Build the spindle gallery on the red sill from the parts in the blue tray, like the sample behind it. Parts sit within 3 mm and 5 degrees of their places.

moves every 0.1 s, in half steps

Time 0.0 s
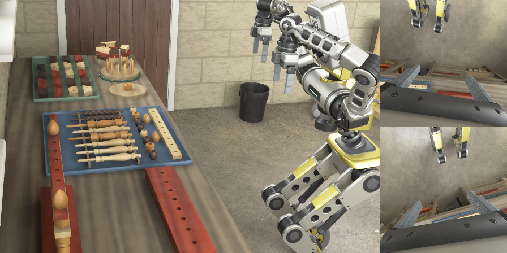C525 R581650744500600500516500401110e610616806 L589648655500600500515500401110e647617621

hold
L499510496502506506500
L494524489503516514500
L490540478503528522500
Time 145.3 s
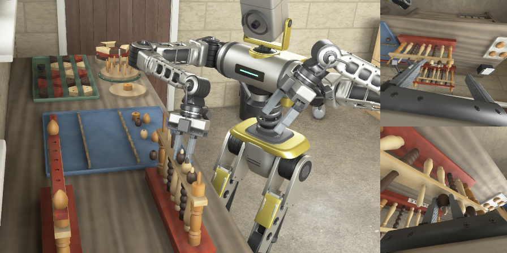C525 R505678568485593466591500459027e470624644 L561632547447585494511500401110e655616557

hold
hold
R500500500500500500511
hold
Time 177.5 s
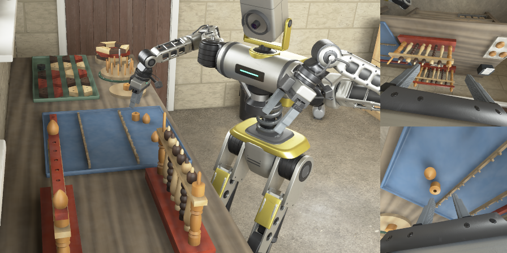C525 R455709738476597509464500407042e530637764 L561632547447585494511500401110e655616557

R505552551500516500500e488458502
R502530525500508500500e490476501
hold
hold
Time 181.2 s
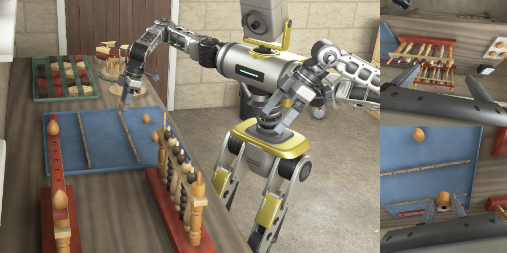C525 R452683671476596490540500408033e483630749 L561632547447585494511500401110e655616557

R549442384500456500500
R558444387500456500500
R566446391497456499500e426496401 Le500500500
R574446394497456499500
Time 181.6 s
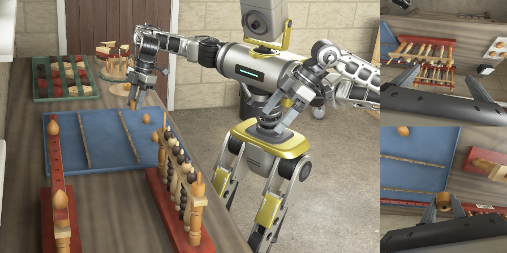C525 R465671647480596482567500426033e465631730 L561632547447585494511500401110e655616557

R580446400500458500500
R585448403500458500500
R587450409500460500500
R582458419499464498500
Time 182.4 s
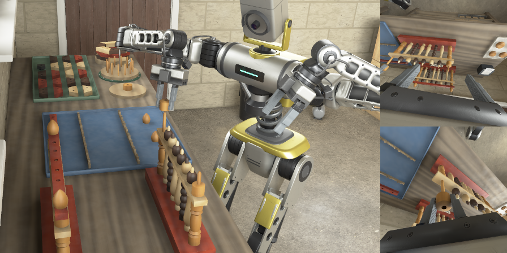C525 R490659620489597476591500459033e454623689 L561632547447585494511500401110e655616557

hold
hold
hold
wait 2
R500510500
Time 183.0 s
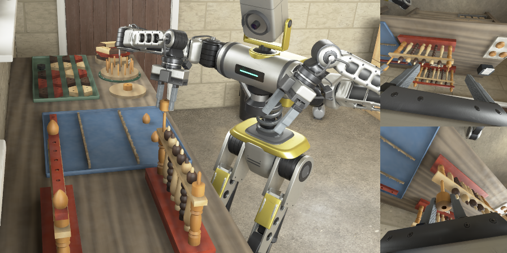C525 R490659620489596476592500460033e454623689 L561632547447585494511500401110e655616557

R500520500
R500528500
R500534500
R501544502
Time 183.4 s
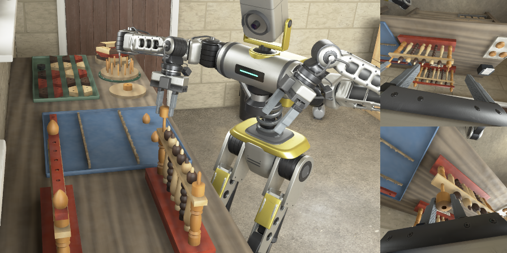C525 R490666620489596476592500460033e454626690 L561632547447585494511500401110e655616557

R498554501
R498556501
R500550500
R502534499
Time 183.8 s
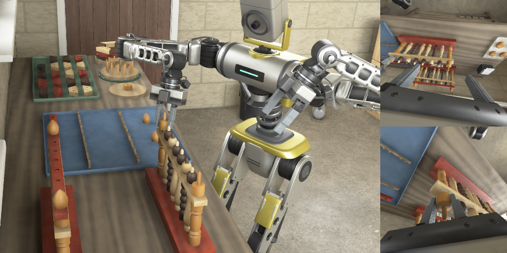C525 R490677620489596476592500460033e454632691 L561632547447585494511500401110e655616557

R500520500
hold
hold
R500502500
hold
R500502500500500500511
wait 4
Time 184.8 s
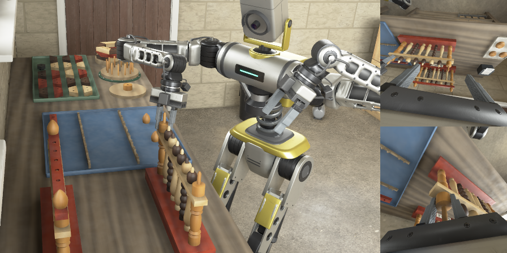C525 R490678620489596475592500460033e454633691 L561632547447585494511500401110e655616557

hold
hold
hold
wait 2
R502478506
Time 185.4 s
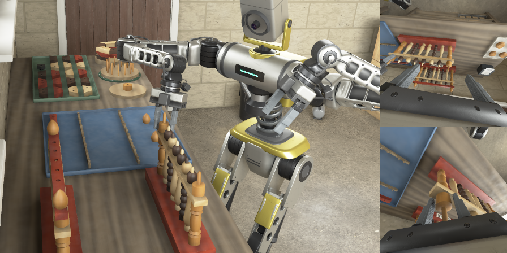C525 R490678620489596476592500460044e454633691 L561632547447585494511500401110e655616557

R503458514
R497456533504492499500
R483468555509484495500
R460488575514474491500
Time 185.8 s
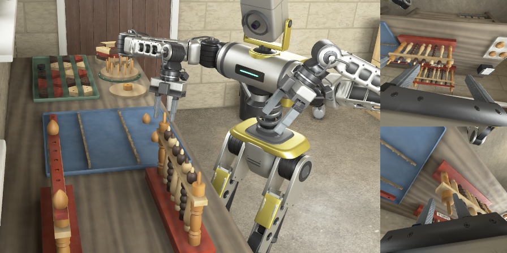C525 R489670627492597478594500465044e454630698 L561632547447585494511500401110e655616557

R440506589518468492500
R414518589519468493500
R396522580518472496497
R385522571515476499500
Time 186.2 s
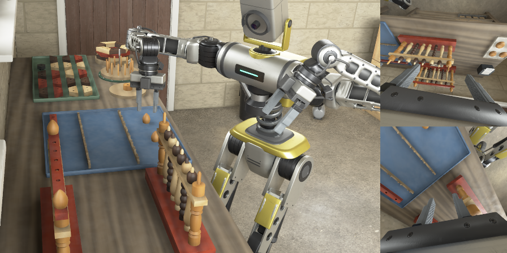C525 R472673645501599489599498486041e460632720 L561632547447585494511500401110e655616557

R381522564513478500500
R377524559511480502500
R374524558511482502496e508498516
R373522556511482502500e499498504
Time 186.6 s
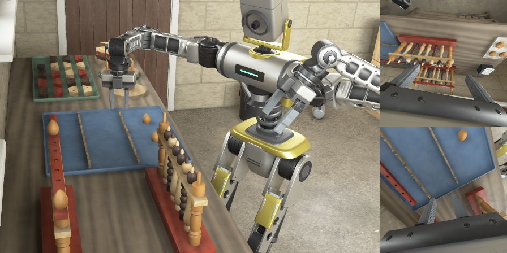C525 R446678658502600498600498500037e464632728 L561632547447585494511500401110e655616557

R373522554510482505500e496500493
R373524554510482505500e490504482
R372522553510482505500e484504472
R372522553510484505500e477504459
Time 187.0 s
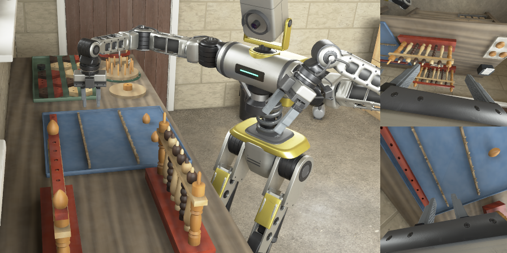C525 R420682670501600505599499513037e463633725 L561632547447585494511500401110e655616557

R373522550510484505500
R380522546510484505500
R390522542510486505500
R410524533508488504500
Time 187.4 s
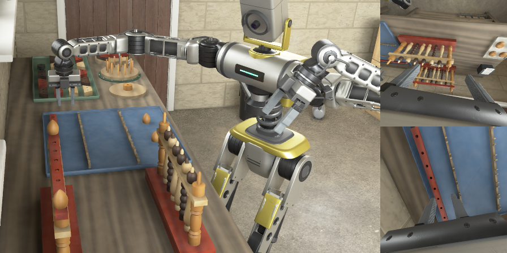C525 R395687681498599511597499523037e457634713 L561632547447585494511500401110e655616557

R434528523506490504500
R460524512
R482512502
hold
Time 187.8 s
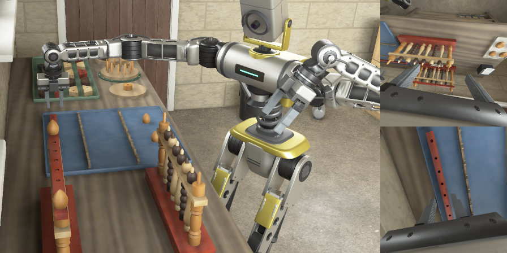C525 R386691685497599513596500527037e455636703 L561632547447585494511500401110e655616557

hold
hold
hold
L500502500
R500510500e499506498 L500510500e500508500
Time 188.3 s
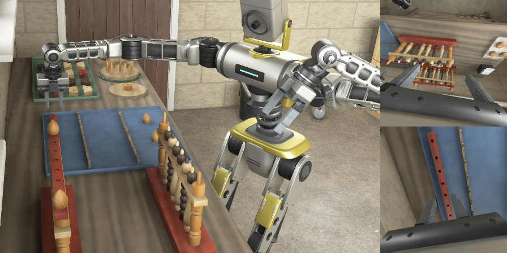C525 R385691685496599513596500527037e455636703 L561632547447585494511500401110e655616557

R500524500e499520498 L500524500e500524500
R499540498e499536498 L500540500e500538500
R499550498e499544498 L500550500e503548501
R500550500e499546498 L500550500e500548500
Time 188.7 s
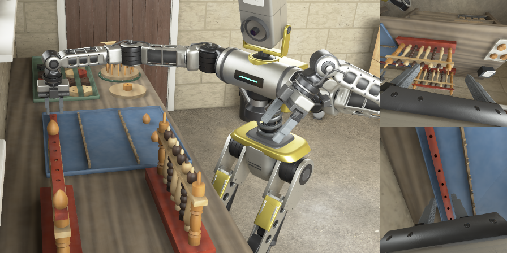C525 R385699685496599513596500527037e455642703 L561640547447585494511500401110e656624557

R500546500e499546498 L500546500e500544500
R500538500e500540500 L500538500e500538500
R500538500e500538500 L500536500e500538500
R500538500e500538500 L500538500e500540500
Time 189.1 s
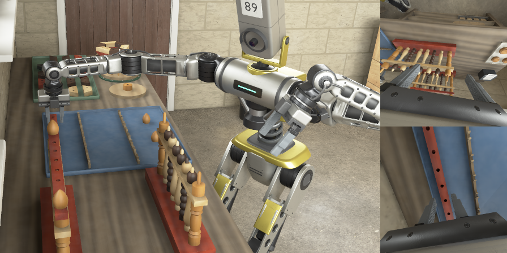C525 R385708685496599513596500527037e455651703 L561649547447585494511500401110e656633557

R500542500e500542500 L500540500e500540500
R500538500e500540500 L500538500e500538500
R500528500e500534500 L500528500e498532501
Re500520500 Le498518501
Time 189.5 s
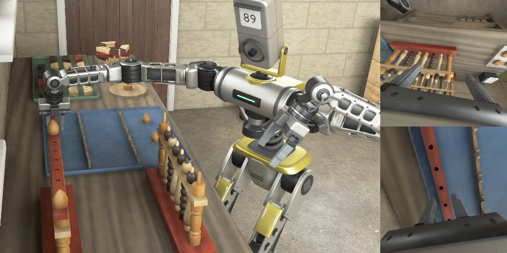C525 R385716685496599513596500527037e455659703 L561657547447585494511500401110e655641557

L500502500
hold
hold
hold
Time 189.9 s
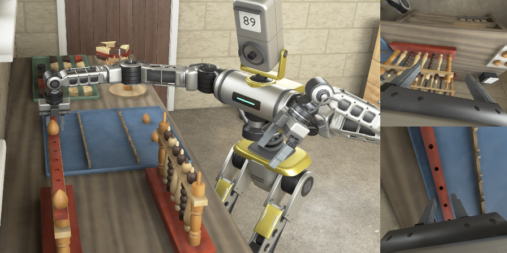C525 R385716685496599513596500527037e455660703 L561657547447585494511500401110e655641557

R499518498
R499534496500498500500
R499544496
R499542498
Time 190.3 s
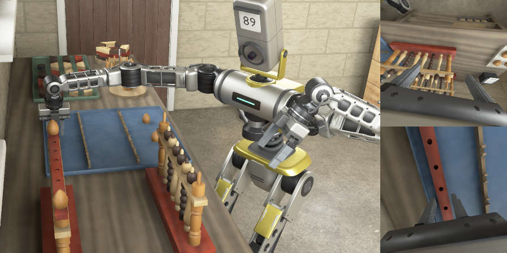C525 R385722684496599513596500528037e455663702 L561657547447585494511500401110e655641557

R500530500
R500518500
hold
hold
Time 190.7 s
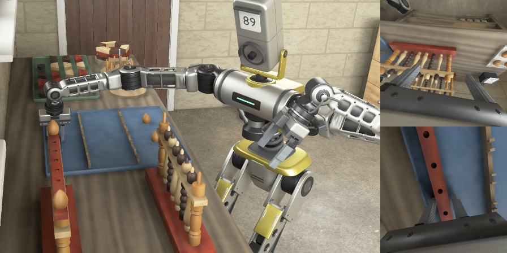C525 R385727684496599513596500528037e455665701 L561657547447585494511500401110e655641557

hold
R500500500500500500463
hold
hold
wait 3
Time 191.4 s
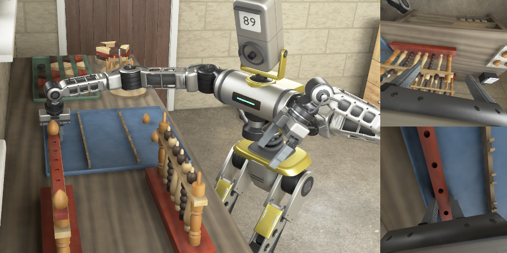C525 R385726684496599513596500528028e455665701 L561657547447585494511500401110e655641557

R500496500 L500496500
R500486500e499484496 L500484500e500486500
R500468500e499466496 L500468500e500468500
R499454498e499452498 L500456500e500454500
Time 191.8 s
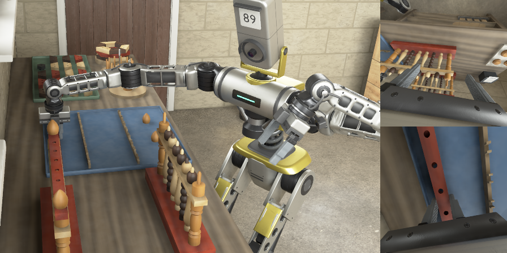C525 R385723684496599513596500528028e455661701 L561654547447585494511500401110e655638557

R500444500e500450500 L500448500e498450501
R500442500e501450502 L500446500e498450501
R500448500e500454500 L503452501e500452500
R500454500e500454500 L500454500e501454502
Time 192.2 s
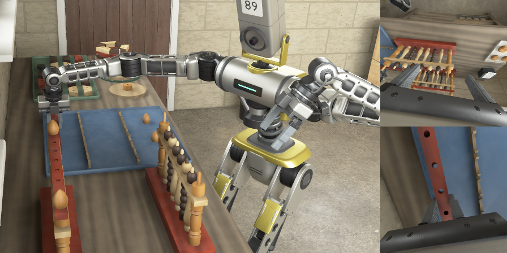C525 R385712684496599513596500528028e455651701 L561643547447585494511500401110e655627557

R500460500e500458500 L500460500e500460500
R500460500e500460500 L500462500e500462500
R502462499e500462500 L500464500e500462500
R502470499e501466497 L500472500e502468499
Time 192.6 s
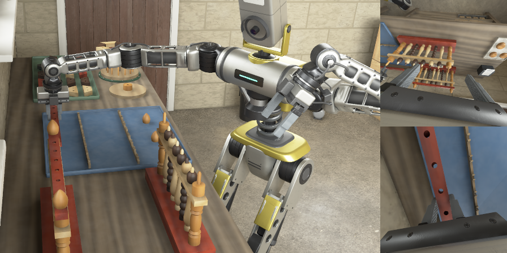C525 R385703684496599513596500528028e455642701 L561634547447585494511500401110e655618557

Re501480496 Le502484499
hold
hold
hold
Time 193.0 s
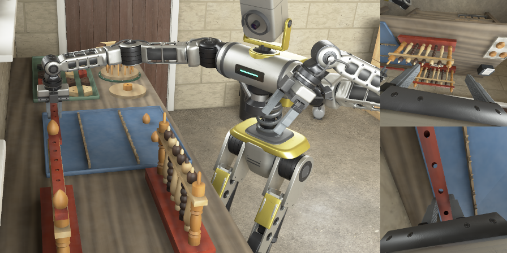C525 R385702684496599513596500528028e455640701 L561633547447585494511500401110e655616557

hold
R513480489
R529462473
R556454449
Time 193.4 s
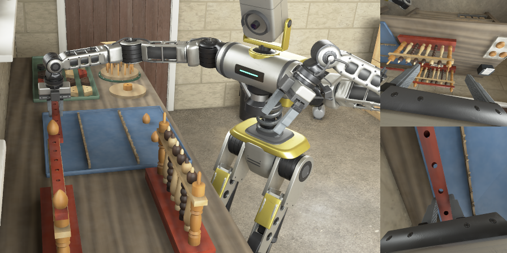C525 R388698681496599513596500528028e455638705 L561633547447585494511500401110e655616557

R580460426e507480540
R595462414
R599462413
R598462411
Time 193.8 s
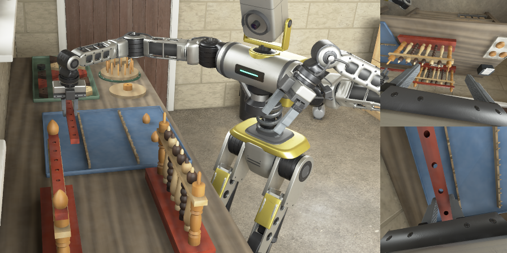C525 R406690665495599514596501528028e457635711 L561633547447585494511500401110e655616557

R598464409
R598464409
R598462411
R598462409e488486447
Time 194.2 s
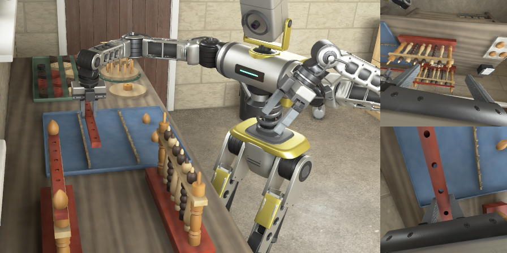C525 R427682646495599513596501528028e455635706 L561633547447585494511500401110e655616557

R598464409
R598464409
R598464411e496476421 Le500498500
R598462411e502452419
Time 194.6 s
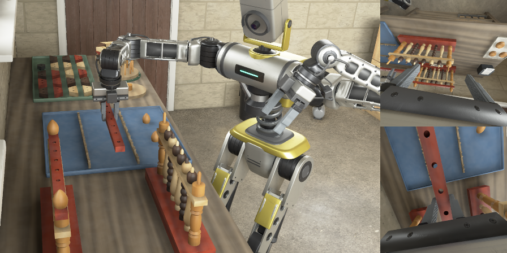C525 R450674625496599514596500528028e454628686 L561632547447585494511500401110e655616557

R596462412e509444410
R596462412e517446409
R596464412e526458402
R596462412e536452403
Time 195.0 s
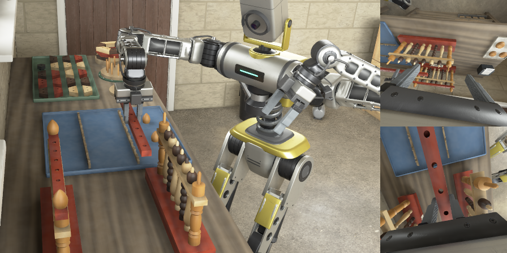C525 R468667608496599514596500528028e457620671 L561633547447585494511500401110e655616557

R596464412e545454404
R595462412
R595464412
R596466412
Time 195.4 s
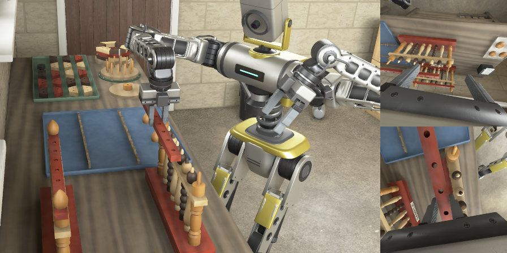C525 R489659589496599514596500528028e468613650 L561632547447585494511500401110e655616557

R592472417e578482414
R566494441
R537514466
R514518485
